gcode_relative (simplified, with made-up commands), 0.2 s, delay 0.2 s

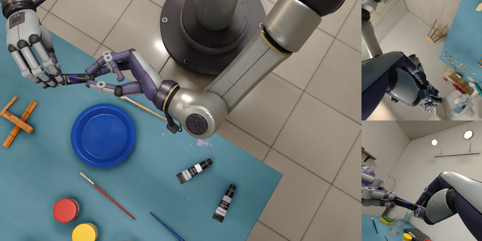R 709 16 993, 37 79 -50, 35 38 86, 2, tips 17 38 137, 23 57 137, 5 57 137, -12 55 132. L 660 69 979, 67 -74 4, 70 66 26, 7, tips 16 -35 137, 23 -60 138, 5 -59 137, -11 -27 71. Camera 716 344 1683, -13 -10 -99, -61 79 0

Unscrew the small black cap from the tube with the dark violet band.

T1 G91 G1 X-0.1 Y0.0 Z0.0 A0.0 B0.0 C0.0 S0.0
T2 G91 G1 X-1.1 Y-1.1 Z0.0 A-15.5 B16.1 C-3.2 S0.0
T2 M100 (thumb) 0.6 -2.9 -1.0
T2 M100 (index) 0.0 1.1 -0.1
T2 M100 (middle) 0.0 2.4 -1.5
